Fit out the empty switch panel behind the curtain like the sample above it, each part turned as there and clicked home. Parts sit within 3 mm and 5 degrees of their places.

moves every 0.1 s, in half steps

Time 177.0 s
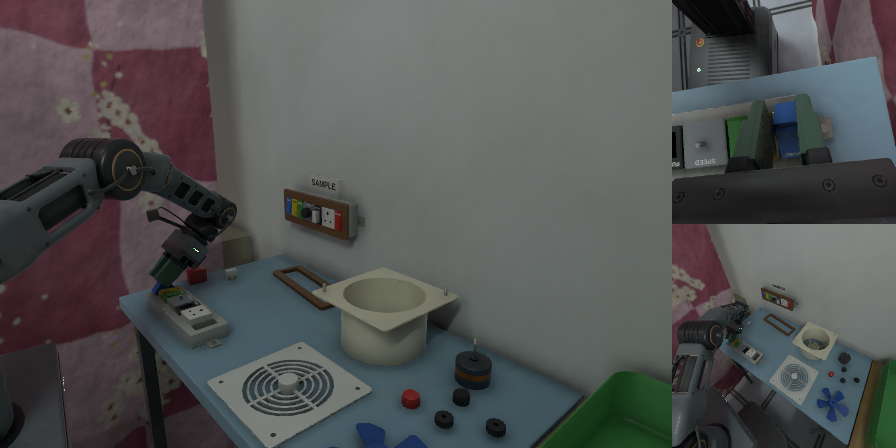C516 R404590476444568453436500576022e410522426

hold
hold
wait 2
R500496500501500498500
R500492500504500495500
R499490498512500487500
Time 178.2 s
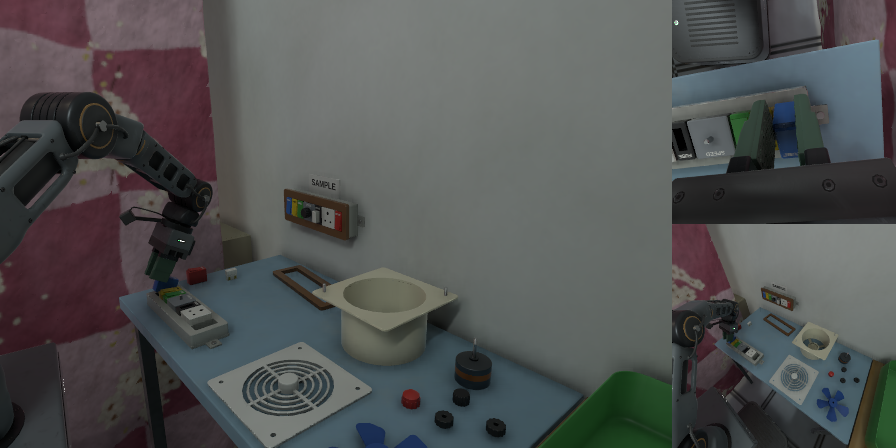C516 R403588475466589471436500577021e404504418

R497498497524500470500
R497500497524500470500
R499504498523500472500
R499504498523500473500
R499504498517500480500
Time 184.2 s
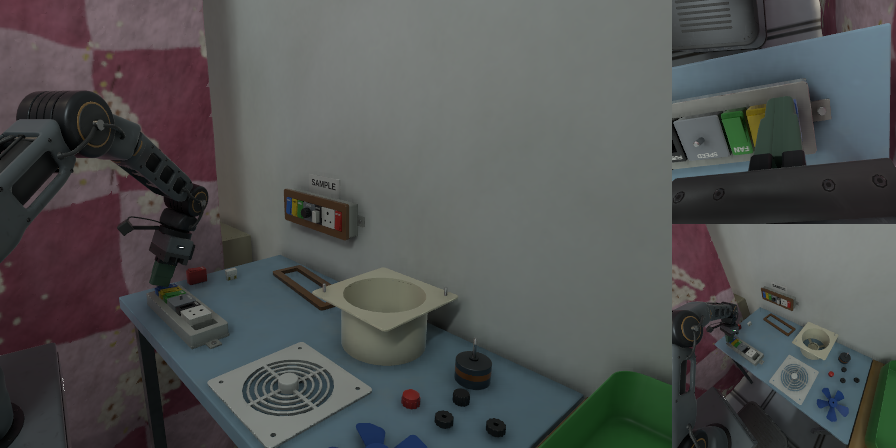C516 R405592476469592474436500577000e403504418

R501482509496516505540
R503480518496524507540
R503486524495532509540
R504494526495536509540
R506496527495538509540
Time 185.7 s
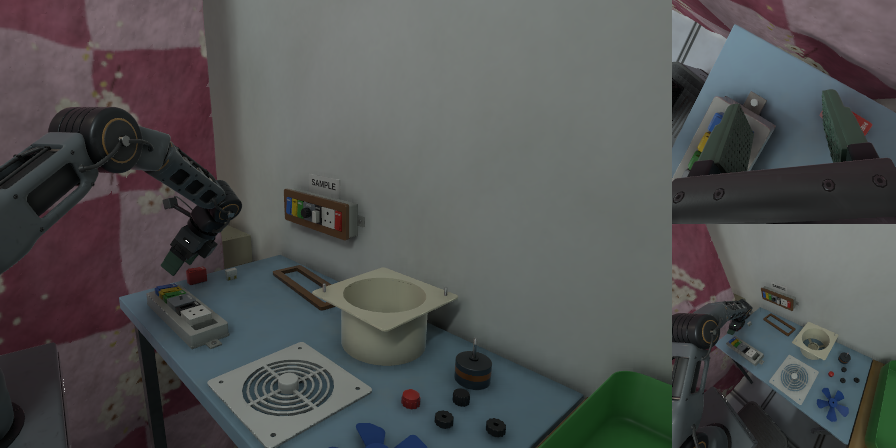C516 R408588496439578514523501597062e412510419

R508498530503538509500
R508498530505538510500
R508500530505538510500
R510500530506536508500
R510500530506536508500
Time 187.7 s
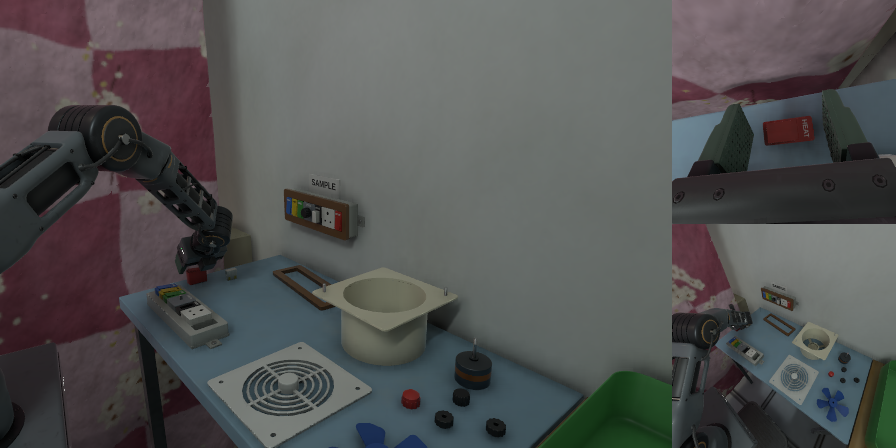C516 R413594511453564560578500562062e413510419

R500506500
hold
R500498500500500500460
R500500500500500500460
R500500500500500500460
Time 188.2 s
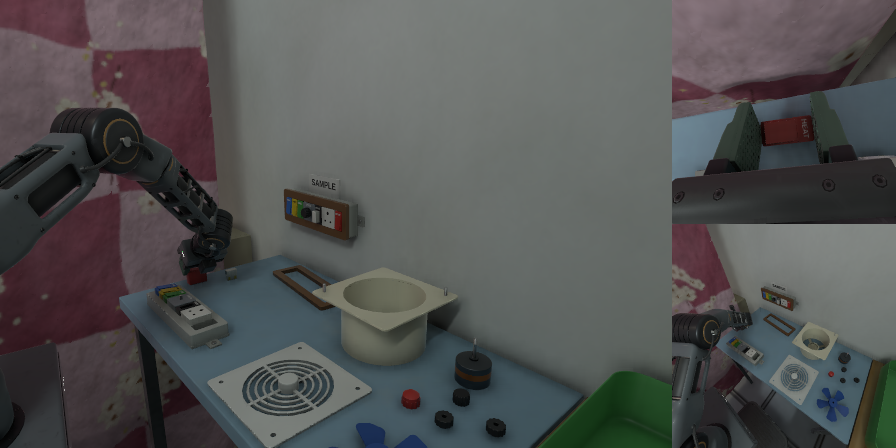C516 R413594511452564560578500562044e413510419

R500500500500500500490
R500500500500500500490
R500500500500500500490
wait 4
R500488500
R501472496
R508452480
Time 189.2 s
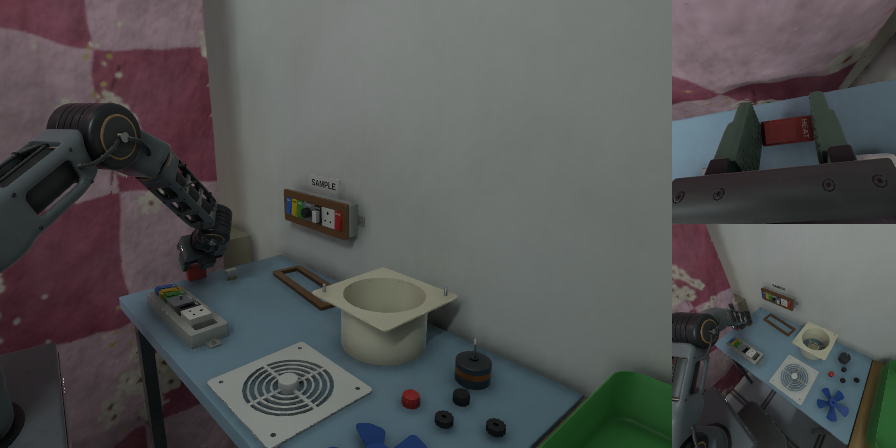C516 R413591510453564560578500562044e412508418

R515442457
R524446434
R532458416500498500500
R536474404
R536484402
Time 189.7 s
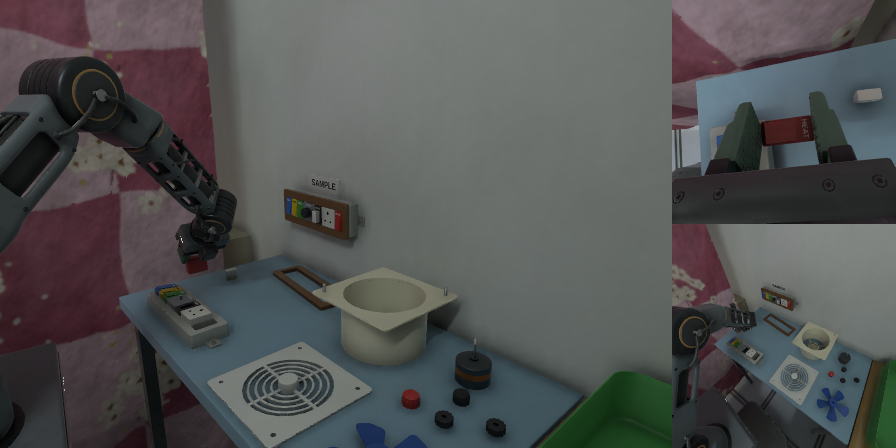C516 R420580491452564560578500562044e414494406

R535492400
R537496400
R537498400
R537500400500498500500
R535500400
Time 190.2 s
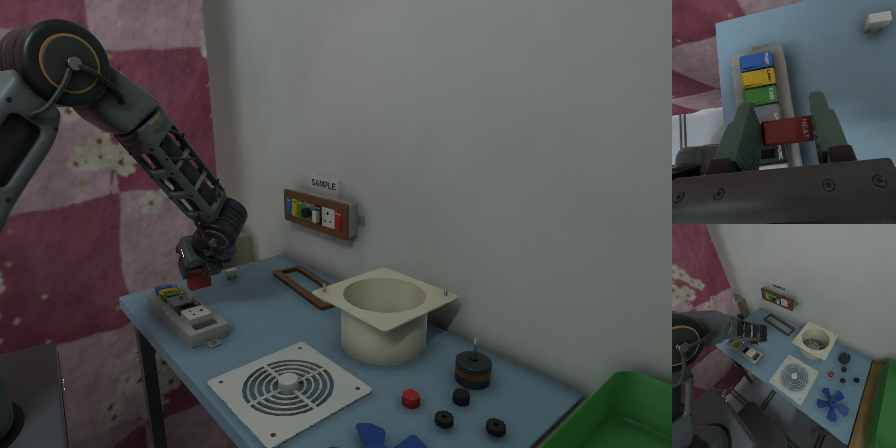C516 R429579465452564560578499563044e417485392

R537502400
R535506406498498501500
R530510415
R521514439
R511516464
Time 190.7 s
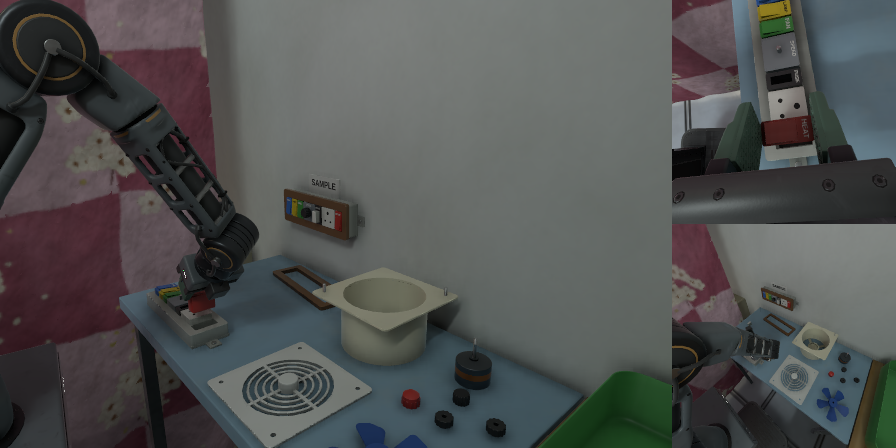C516 R436581444451564559577500563044e421482382

R506516487
R503512497
R502508501
hold
R500500500
hold
R500500500
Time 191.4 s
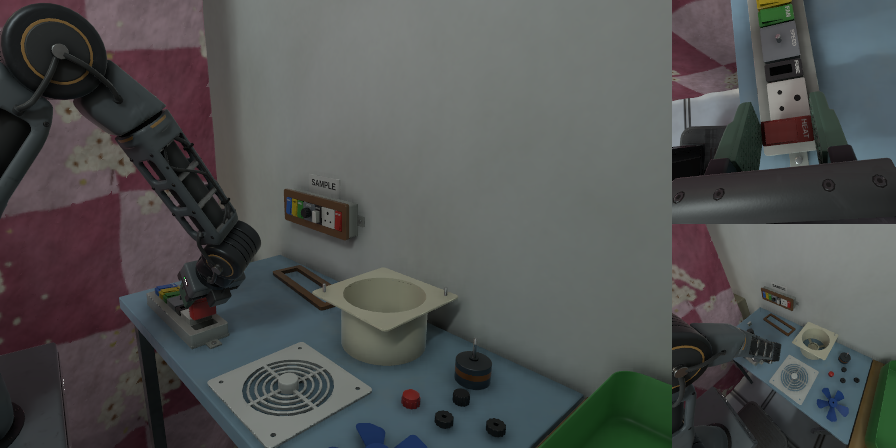C516 R437583444451565559577500563044e422483383

R500510500501498498500
R502518499502496499500
R502524499
R500522500
R498520499
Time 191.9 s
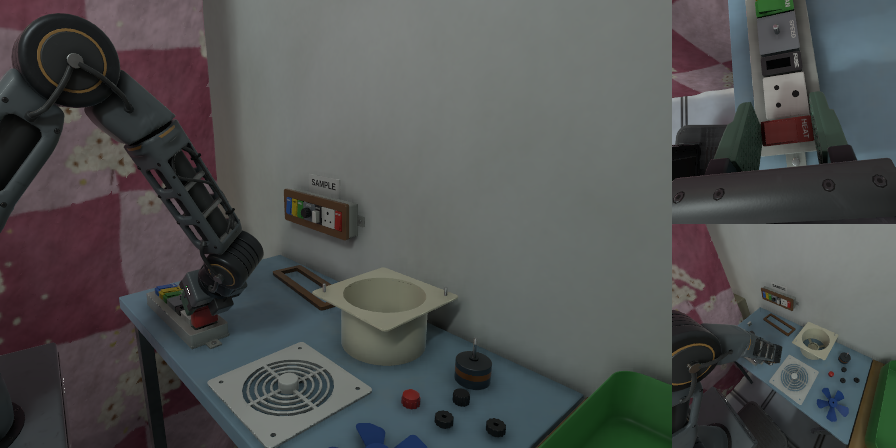C516 R437587443451564559576499565044e425485385

R500516500
hold
R500502500
hold
hold
R500508500
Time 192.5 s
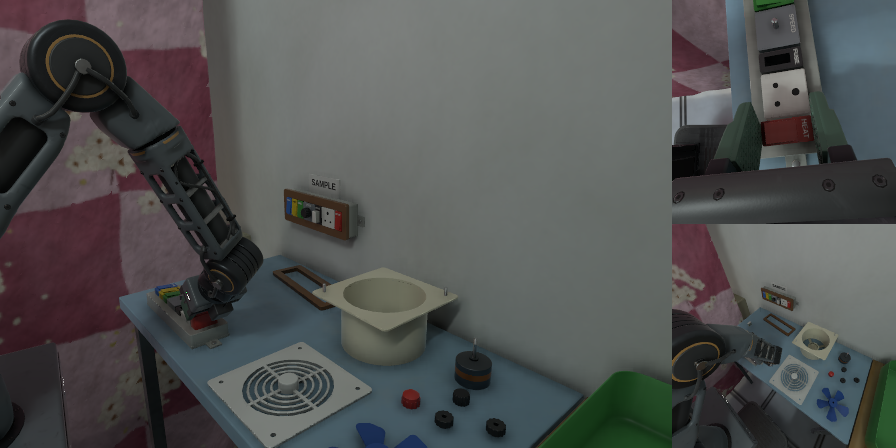C516 R437589444451564559576499565044e426487386

R500518500
R500524500
R500526500
R500526500
R500530500
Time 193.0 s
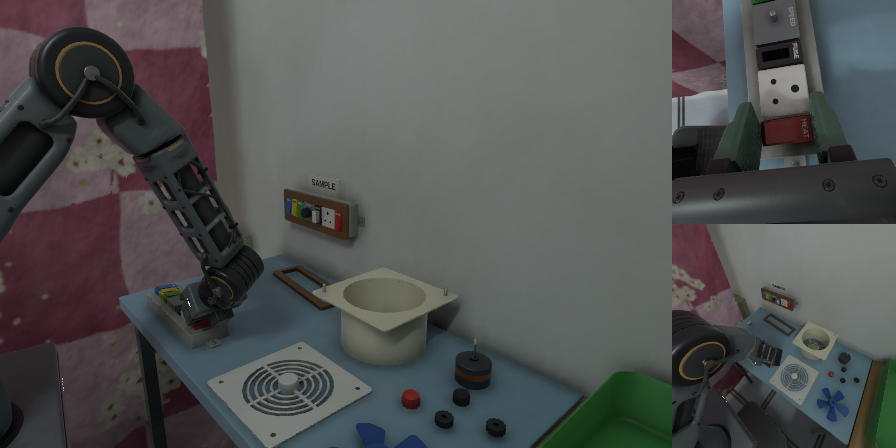C516 R437593443450563559576499565044e428489387

R500526500
R500522500
hold
hold
R500512500
R500504500
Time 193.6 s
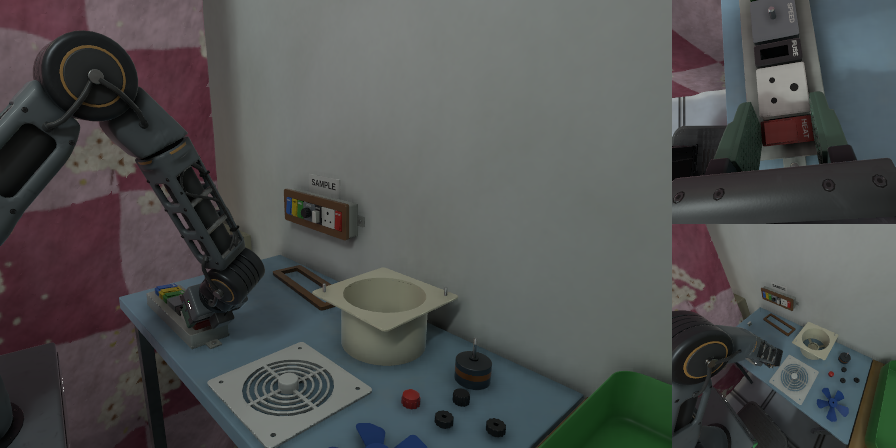C516 R437593444450563559576499565044e429489388

R500500500
R500496500
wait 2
R501496498500500500510
R501496498500500500508
hold
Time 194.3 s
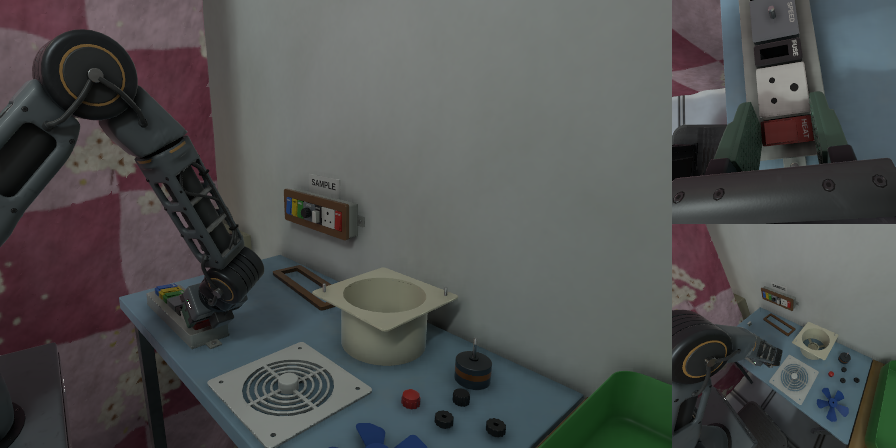C516 R437593444451564559576499565044e428489387

hold
hold
hold
R500498500
R500486500
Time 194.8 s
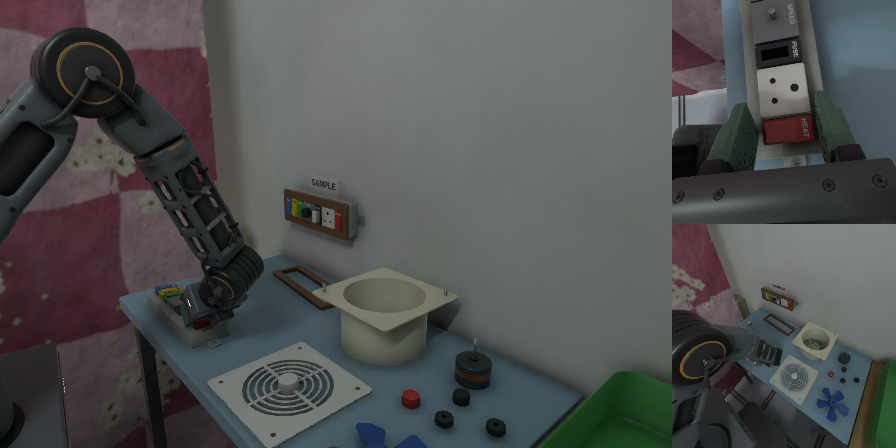C516 R437592443451564559576499565052e428488387

R503472505500500500487
R516462522500502500500
R533460543500504500500
R550470570501506502500
R562484586503506503500
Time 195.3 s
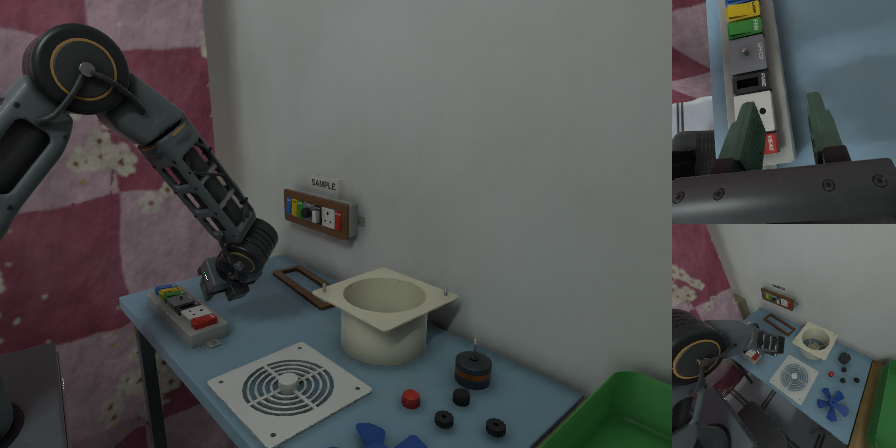C516 R445583454452563560578500562039e426487387

R569494596503506503500
R571498597504506501500
R569500596504508501500
R569502596504508501500
R569502596504508501500
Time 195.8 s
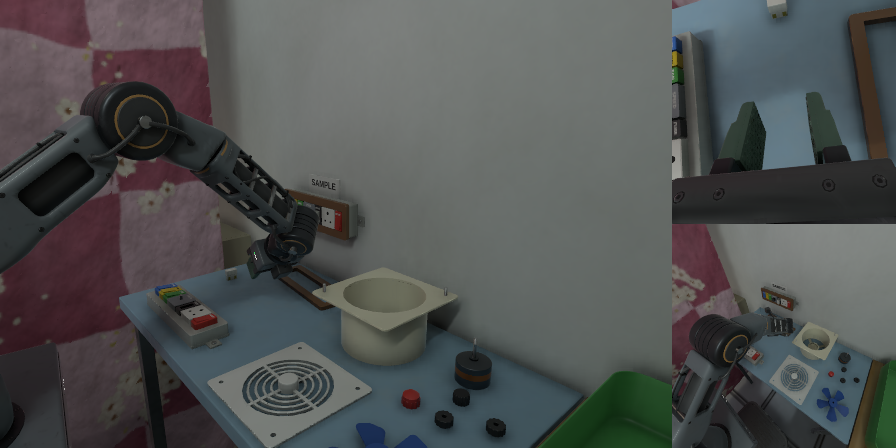C516 R463583479454561564581500558039e435502399

R568500592503508503500
R562500584503508503500
R553504573504506501500
R537506551
R522506532
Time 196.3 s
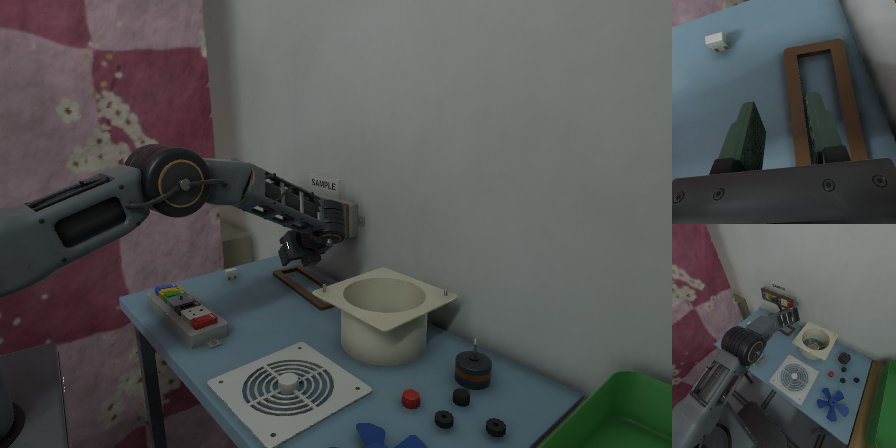C516 R476583497456559567584500555039e441523407

R510504514502502501500
hold
hold
hold
R502516499
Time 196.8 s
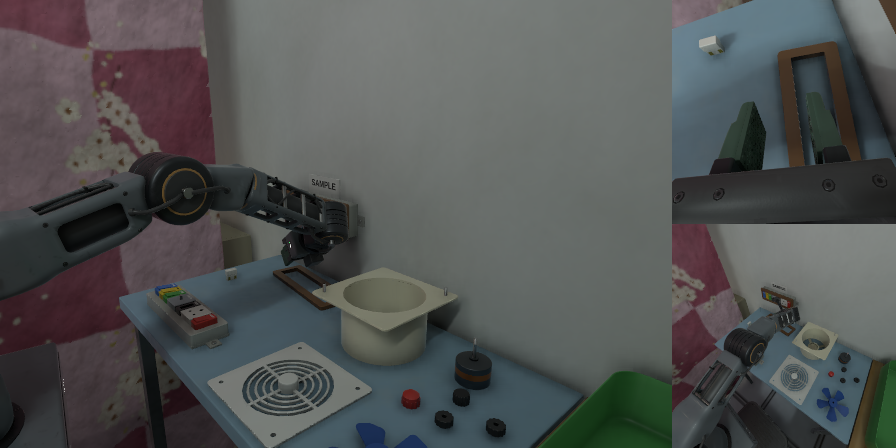C516 R477584498456559568584500554039e442526408

R502534499501502498500
R501556498
R498564499500500500489
R500558500
R501544498
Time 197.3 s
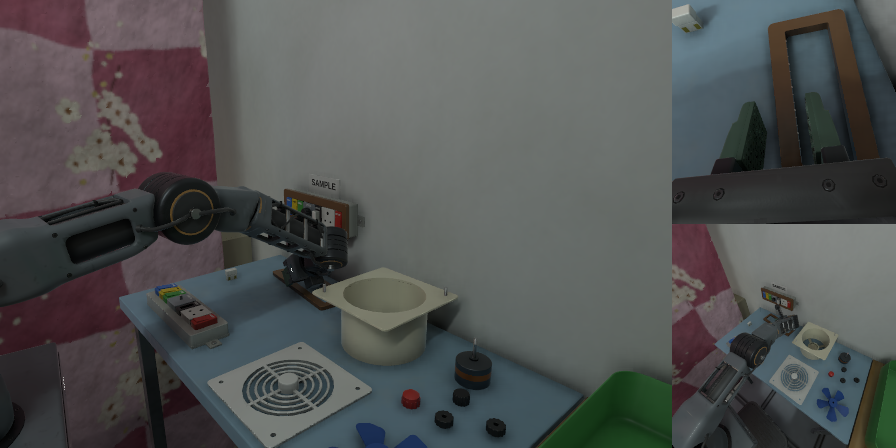C516 R477597498456559568584500554033e443533409

R501522498
hold
hold
R500498500500500500472
hold
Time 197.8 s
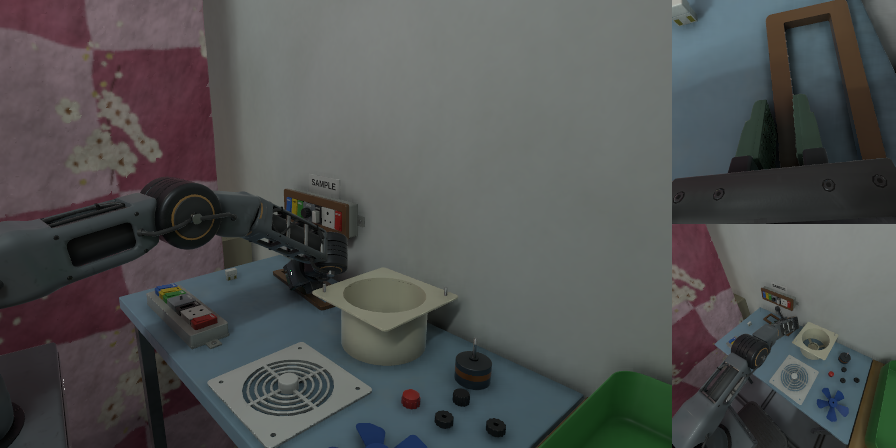C516 R477599498457559568584500554018e443535410

hold
hold
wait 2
R500486500
R497470497
R481452488
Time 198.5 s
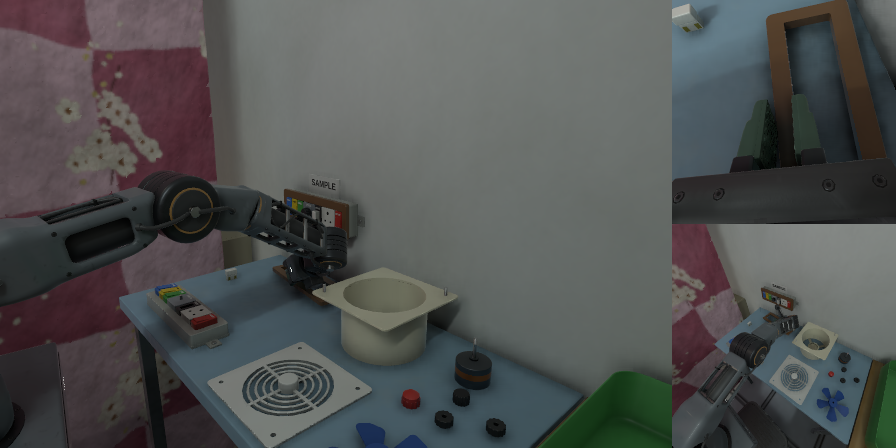C516 R476595497457559568584500554017e443533409

R463442476500498500500
R444446464500496500500
R429458453500494500500
R416472445500494500500
R409482441498494499500
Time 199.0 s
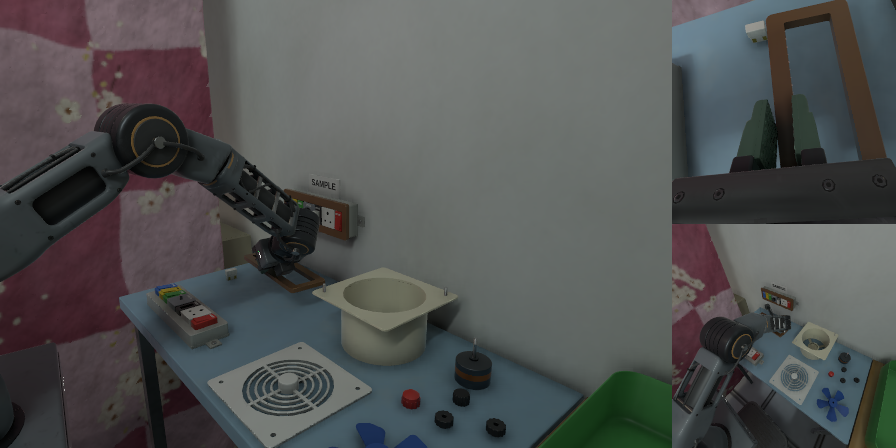C516 R459584486455559567583499556017e435509404

R408490438498494499500
R408496438499494502500
R406498438499492502500
R407500440500492500500
R407500440500494500500
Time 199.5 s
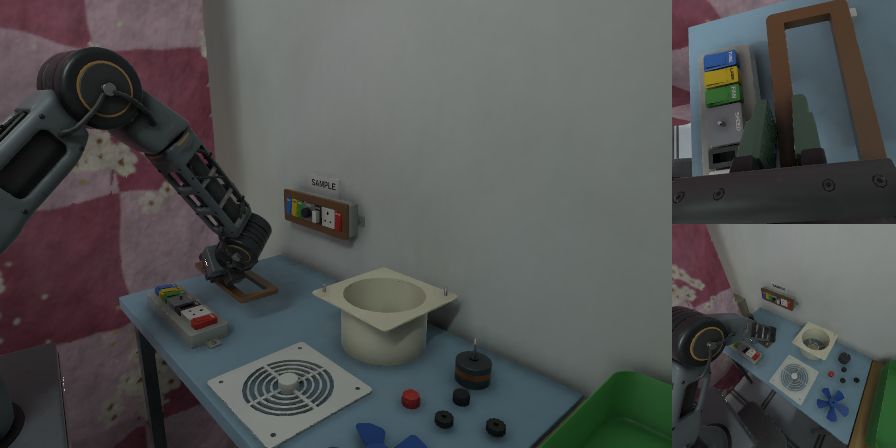C516 R436584471452559565580499560017e424492397

R408500438499494502500
R411500441499494502500
R422502449500494500500
R441504461
R463506476498496499500
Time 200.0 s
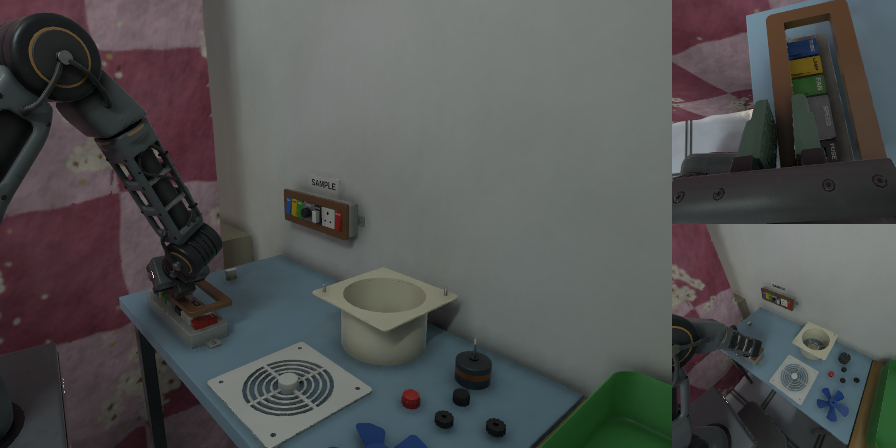C516 R416584458449559563577499563017e415484391

R485508489
R497510497
hold
hold
hold
R500506500502500501500
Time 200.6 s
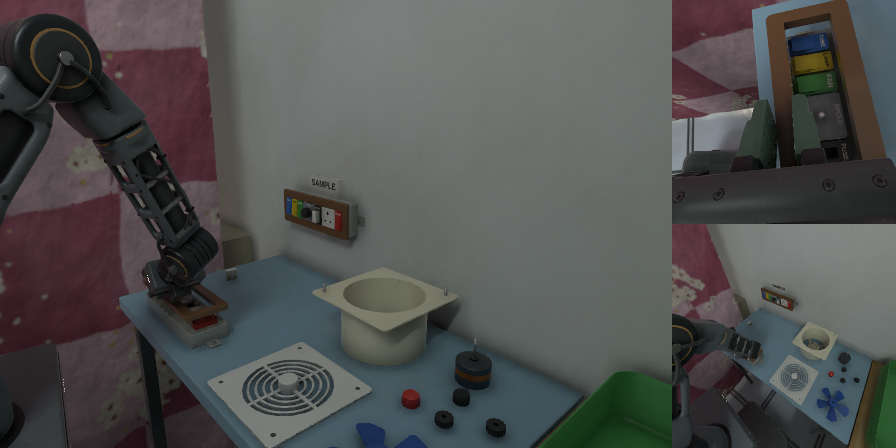C516 R415586457448559562577500564017e415484391

R500514500
R501520498
R501518498
R500516500
R500512500
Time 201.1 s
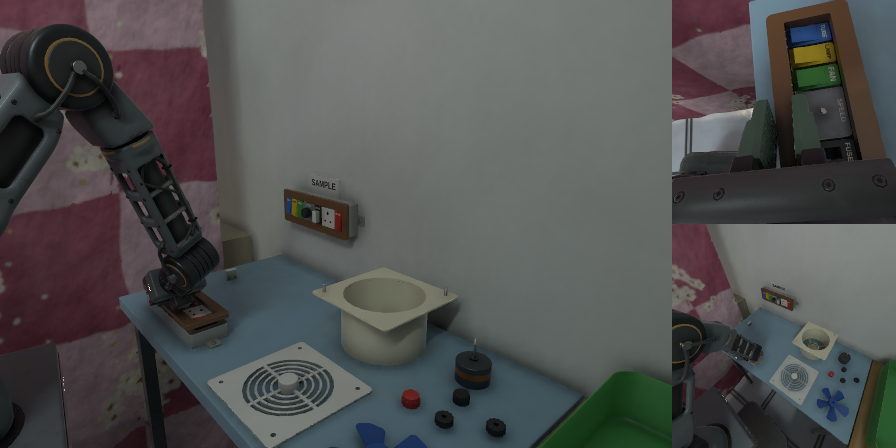C516 R415590457448558562577500564017e417486394

hold
R500504500
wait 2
R500504500499500502510
R500504500499500502508
hold
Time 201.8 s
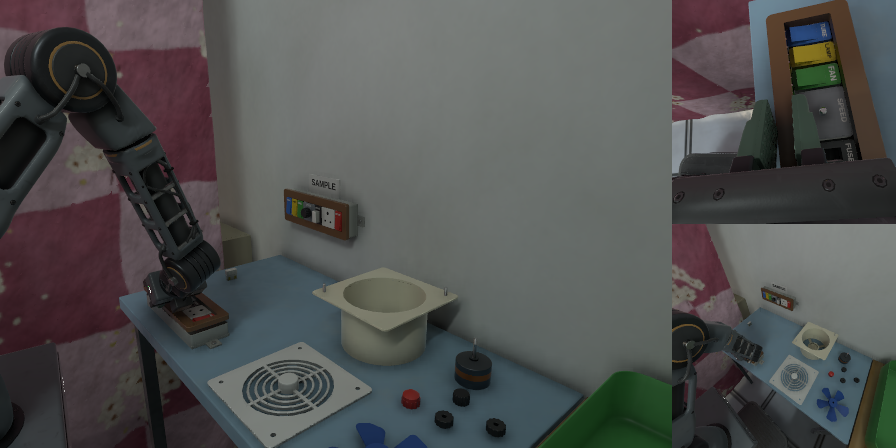C516 R415590457448558563577500564017e418487395

hold
hold
hold
R500498500
R500486500
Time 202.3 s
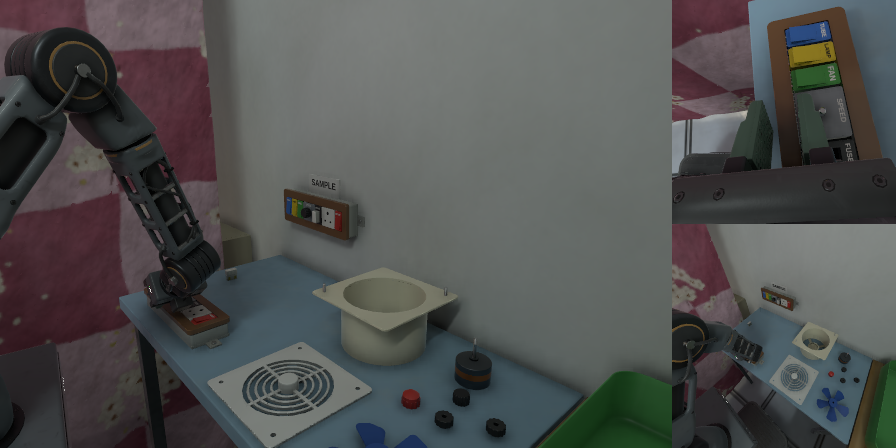C516 R415590457448558563577500564025e418487394

R510478509498500499532
R527482521
R534494527
R527510521
R515514513
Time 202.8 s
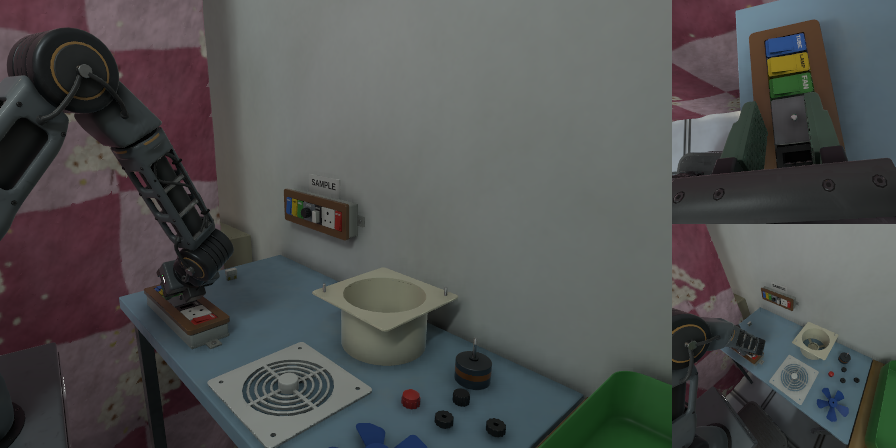C516 R420588461448559562577500564041e419488395

hold
R502502501
hold
hold
hold
hold
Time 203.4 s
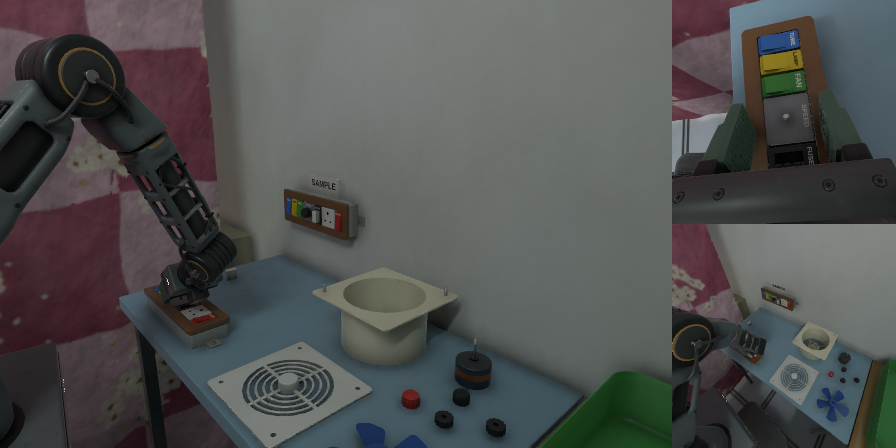C516 R421589462448558562577500564057e420489396

R500508500
R500518500
R500522500
R500522500
R498530499
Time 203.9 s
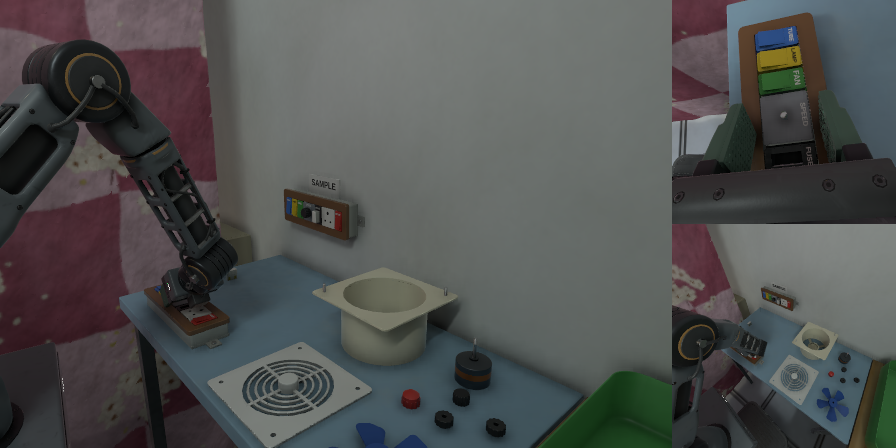C516 R422591462448557563577499564057e421490397

R498536499
R498538499
R496538499
hold
hold
R494524500
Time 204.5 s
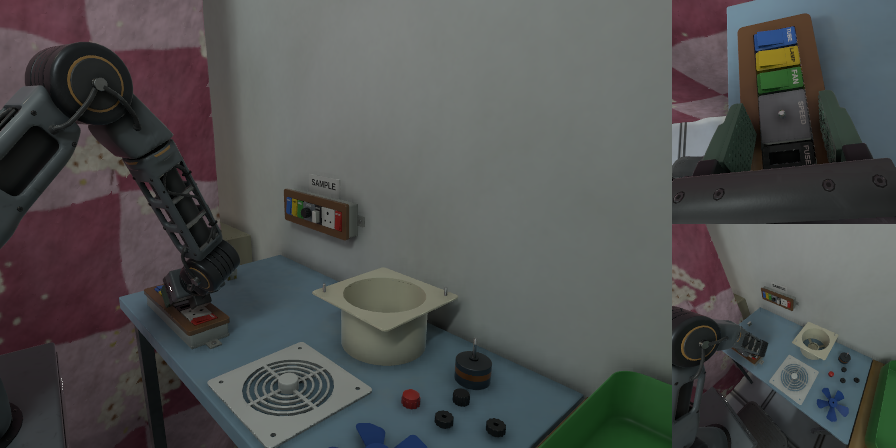C516 R422591462447556564577499564057e422491397

R493510502
R496490507493504496500
R500472513494510492482
R508464528491518489500
R511474539487526488500
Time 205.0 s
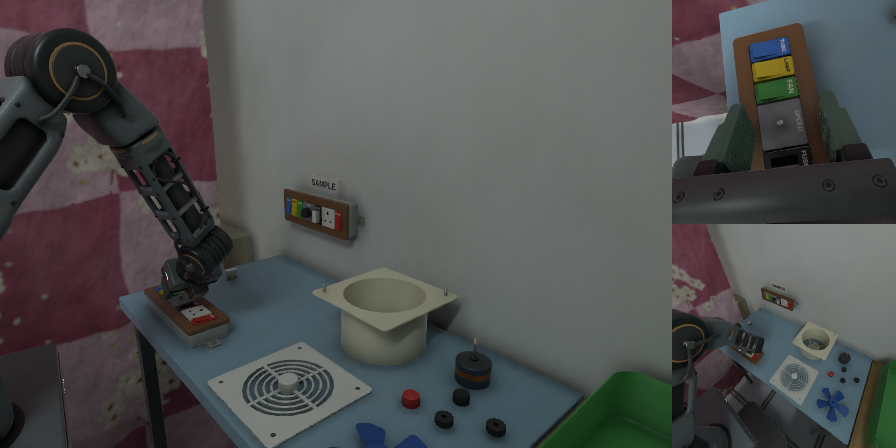C516 R422587465455562564581498559057e417487394

R515486546486532490500
R515492546488534490500
R516496545488536490500
R513498546490536493500
R513498546492536493500
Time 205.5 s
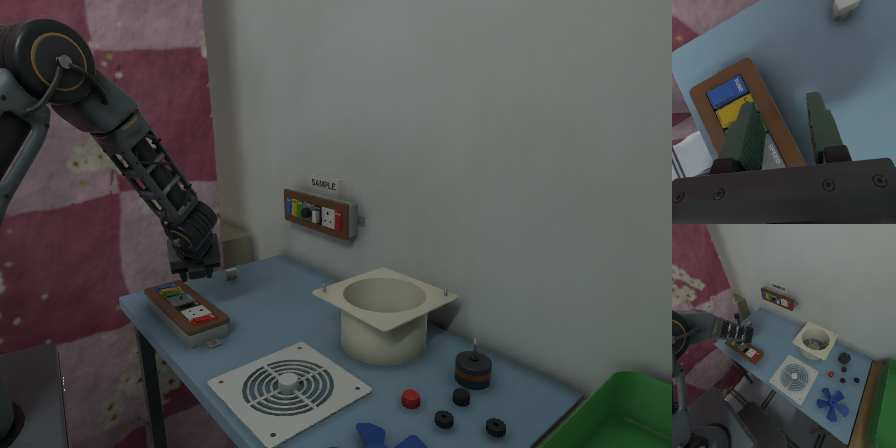C516 R426584477480572567595496532039e410484396

R514500544492536493500
R514500542494536494500
R514500542495538496500
R514502542497538497500
R512500541499536496500
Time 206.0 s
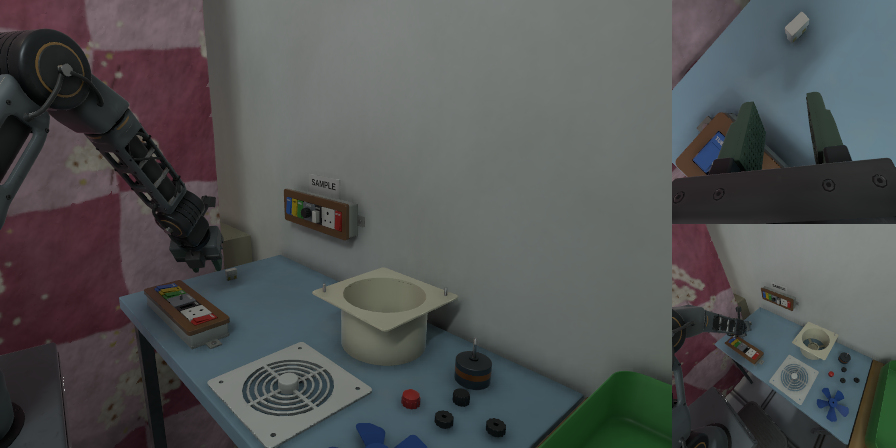C516 R430584488505576565600494500039e406487401

R510500535501530496500
R509498524501522498500
R505500516500518500500
R505500516501516498500
R507496525503522497500
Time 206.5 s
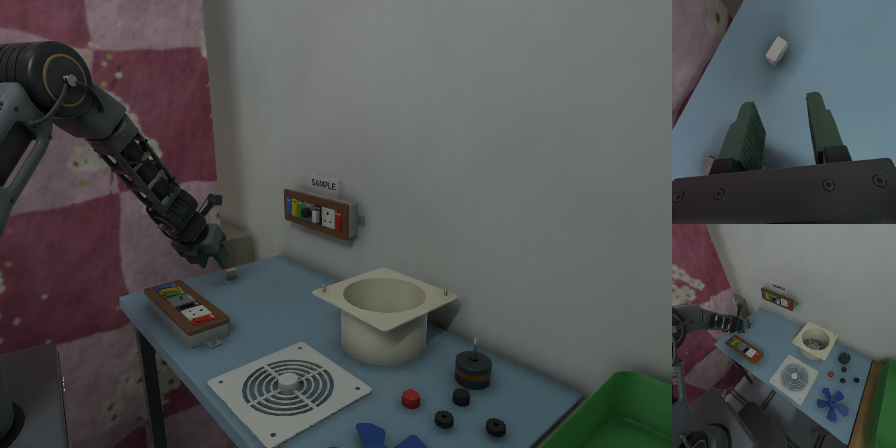C516 R432585495520576562597492479039e403489405

R510496535507530498500
R511498539507536498500
R513500540507536498500
R512502535509536499500
R512502535509536497500
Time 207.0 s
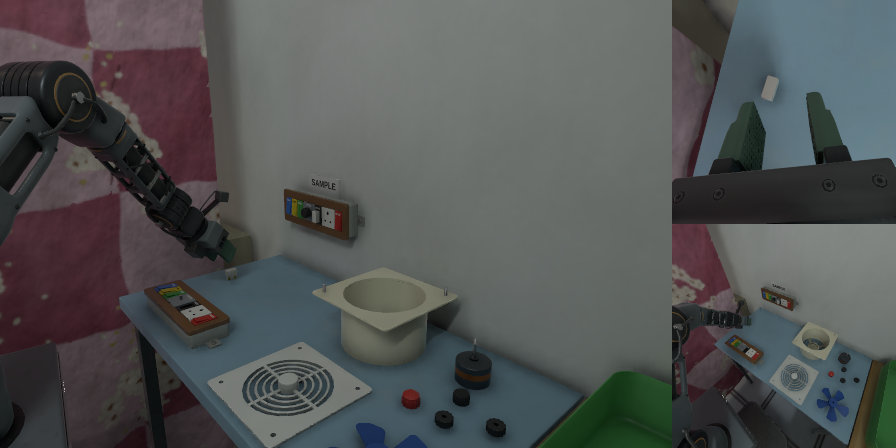C516 R435584504539572558586493450039e401495412

R510502536511536497500
R510504536511536497500
R511508533513534498500
R510512530513532500500
R508516521509526499500
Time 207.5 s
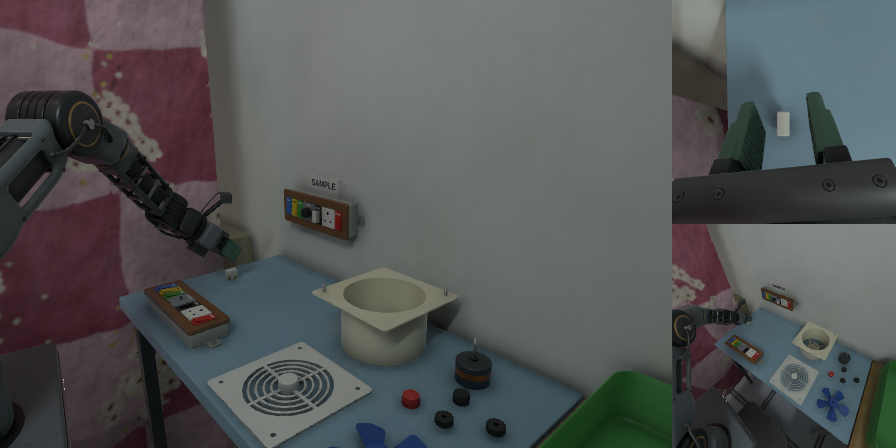C516 R437586513557566550566499425039e398505420

R504516514504518499500
R500512506502510499500
R501506502
hold
hold
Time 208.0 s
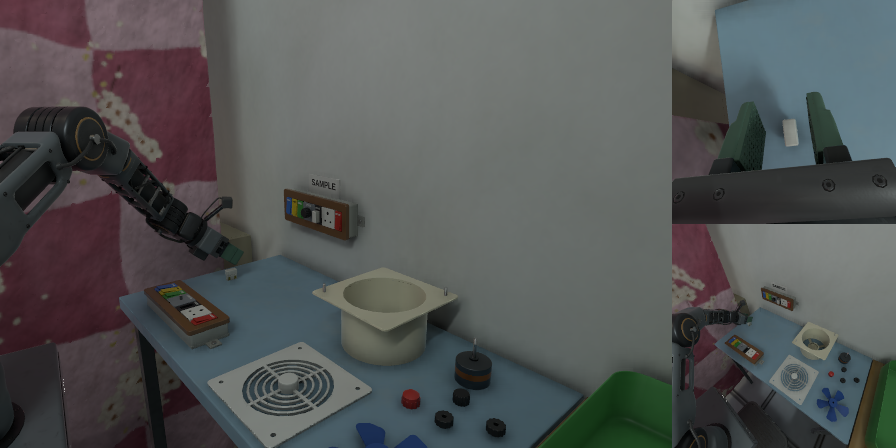C516 R438589515562564546559500420039e397510423

R500502500
R500514500499498502500
R498526499499498502484
R501532498500498500500
R501530498
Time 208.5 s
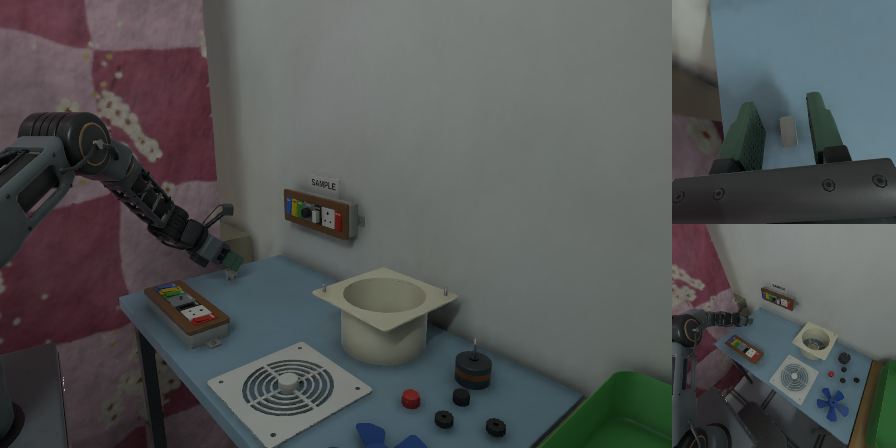C516 R438594515561564546561500420039e398512424

R501518498
hold
hold
R500500500500500500465
hold
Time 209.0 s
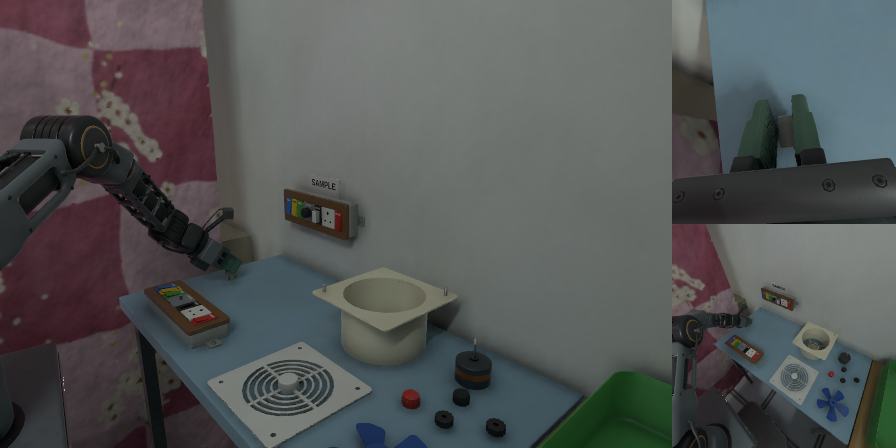C516 R438595515561564546561500420014e398513425

hold
hold
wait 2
R500488500
R499472496
R498452480
